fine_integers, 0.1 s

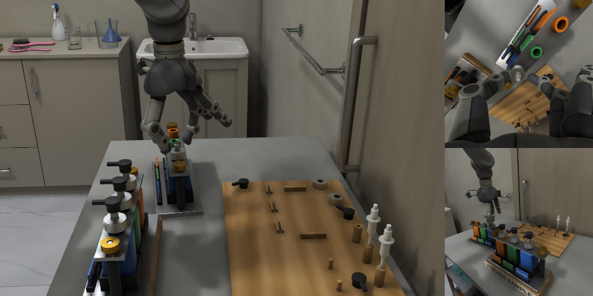R 460 299 152, 2 3 -100, 52 85 4, 36, tips 0 -31 176, 30 121 160, 0 29 178, -30 120 161. Camera 748 -539 537, -20 89 -42, 98 22 0
46023,29852,15228,8518,30077,556,3624,0,-3085,17602,3034,12119,16015,0,2869,17818,-3034,11984,16139

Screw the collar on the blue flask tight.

46096,29820,14824,4057,31096,542,3771,0,-3091,17563,3034,12541,15596,0,2875,17780,-3034,12418,15702
